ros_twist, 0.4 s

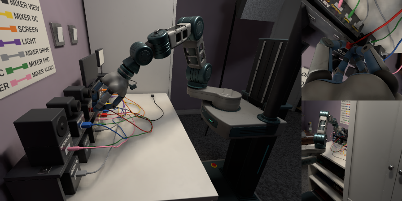R 700 166 170, 66 5 -75, 0 100 6, 29, tips 0 -35 158, 8 0 156, 0 14 159, -8 0 156. Base. Camera 553 721 430, -10 -91 -40, -99 10 1

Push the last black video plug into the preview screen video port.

twist: {linear: {x: -0.020, y: 0.002, z: 0.022}, angular: {x: 0.00, y: 0.00, z: 0.00}}
gripper: {position: 0.013}
thumb: {thumb_x: 0.000, thumb_y: 0.003, thumb_z: -0.001}
index: {index_x: 0.000, index_y: 0.000, index_z: 0.000}
middle: {middle_x: 0.000, middle_y: 0.000, middle_z: 0.000}
ring: {ring_x: 0.000, ring_y: 0.000, ring_z: 0.000}
cmd_vel: {linear: {x: 0.000, y: 0.000}, angular: {z: 0.000}}
